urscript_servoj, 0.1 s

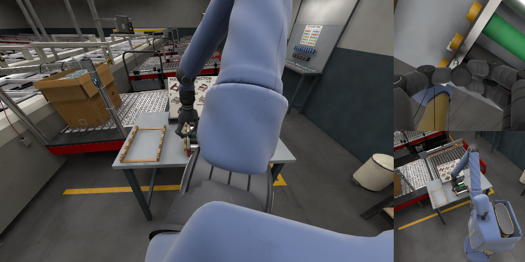R joints 5 138 -54 129 -29 16 -116, 304 -716 119, -1 1 -100, -69 -73 0, 17, tips 0 -21 157, 15 19 159, -15 19 159. Torso joints 671. Base. Head -74 37. Camera 76 -92 652, 22 -77 -60, -96 -28 0
servoj([0.0827, 2.4155, -0.9434, 2.2488, -0.4991, 0.2818, -2.0170])
rq_move(226)
set_thumb([0.000, -0.021, 0.157])
set_index([0.015, 0.019, 0.159])
set_middle([-0.015, 0.019, 0.159])
set_torso([0.671])
set_base([0.000, 0.000, 0.0000])
set_head([-1.2884, 0.6398])

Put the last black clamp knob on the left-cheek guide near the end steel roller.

servoj([0.1010, 2.3956, -0.9268, 2.2569, -0.5262, 0.2682, -2.0586])
rq_move(250)
set_thumb([0.000, -0.007, 0.150])
set_index([0.015, 0.005, 0.151])
set_middle([-0.015, 0.006, 0.152])
set_torso([0.673])
set_base([0.000, 0.000, -0.0003])
set_head([-1.2872, 0.6400])
